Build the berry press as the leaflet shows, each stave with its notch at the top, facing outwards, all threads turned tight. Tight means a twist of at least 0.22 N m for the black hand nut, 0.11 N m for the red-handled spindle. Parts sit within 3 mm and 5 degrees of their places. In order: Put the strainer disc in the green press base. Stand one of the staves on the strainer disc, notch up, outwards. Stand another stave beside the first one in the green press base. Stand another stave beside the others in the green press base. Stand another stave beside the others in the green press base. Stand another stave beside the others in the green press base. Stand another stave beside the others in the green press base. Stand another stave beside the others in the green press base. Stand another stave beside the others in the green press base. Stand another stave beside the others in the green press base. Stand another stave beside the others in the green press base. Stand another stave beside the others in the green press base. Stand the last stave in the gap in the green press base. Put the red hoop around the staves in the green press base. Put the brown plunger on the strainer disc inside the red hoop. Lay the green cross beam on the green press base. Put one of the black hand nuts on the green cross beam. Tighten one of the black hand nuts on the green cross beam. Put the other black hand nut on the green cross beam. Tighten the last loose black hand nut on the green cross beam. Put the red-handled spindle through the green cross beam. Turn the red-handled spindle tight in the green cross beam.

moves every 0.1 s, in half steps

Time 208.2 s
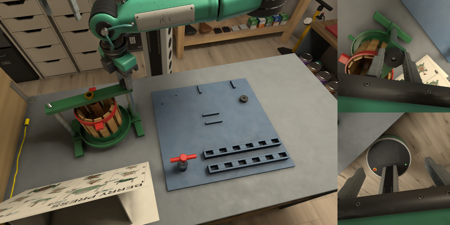C555 R404590416500600500405500531110e318547450 L461614357500600500565500424032e553550372

L500498503500608500500
Re500504500 L499498504501608501500e496500499
L499498504501608501500
L499498504501608501500
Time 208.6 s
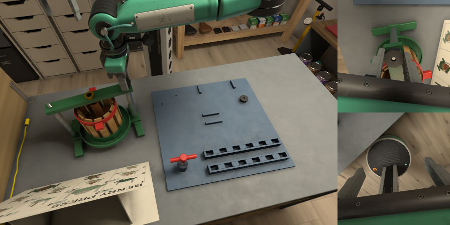C555 R404590416500600500405500531110e318547450 L461614357500600499490499401032e553550372

L499498504501610501500e496502499
L499498504501608501500
L499498504501608501500
L499498504501610501500e500502500
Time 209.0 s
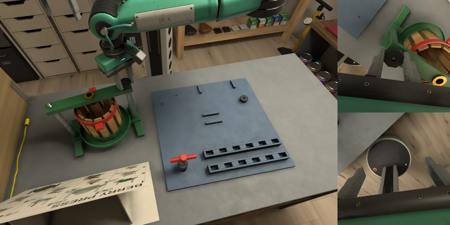C555 R404590416500600500405500531110e318547450 L461614357500600499421500439032e553550372

L500498506503608500500
L500498506503608500500
L500498506503608500500e496500499
L500498506503608500500
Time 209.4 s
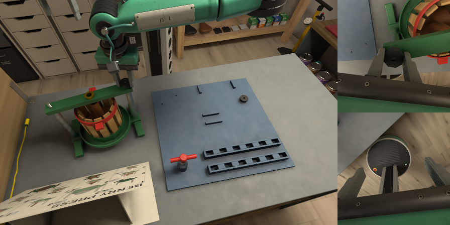C555 R404590416500600500405500531110e318547450 L461614357500600499401500515032e553550372

L500498506503586500500
L500498506503558500500
L500498506503544500500
L500498506503542500500
